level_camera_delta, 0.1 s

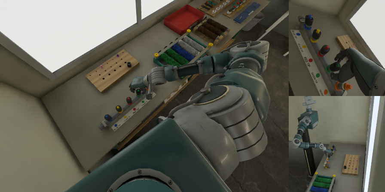R -38 642 315, 0 100 2, -96 0 27, 45, tips 15 17 124, 23 77 125, 6 77 126, -10 39 64, -22 39 59. Base. Head -34 66. Camera 754, 0 91 40, 100 0 0

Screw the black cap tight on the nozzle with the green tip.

R499499501500471500501t500499500i500501500m500500500r500501501l500500500 B500500500
